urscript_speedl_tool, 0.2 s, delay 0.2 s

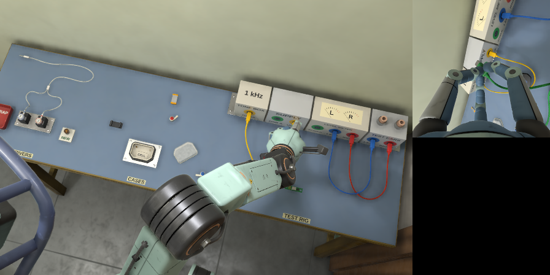R 238 1148 422, 33 69 65, -37 73 -58, 5, tips 0 -3 144, 13 5 145, -13 5 145. Base. Camera 1323, 1 94 33, 100 -1 0

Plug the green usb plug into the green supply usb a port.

speedl(in_tool([-0.055, 0.115, 0.157, 0.09, -0.26, -0.36]), a=5)
rq_move(255)
set_thumb([0.000, -0.009, 0.001])
set_index([0.000, 0.000, 0.000])
set_middle([0.000, 0.000, 0.000])
set_base([0.000, 0.000, 0.00])
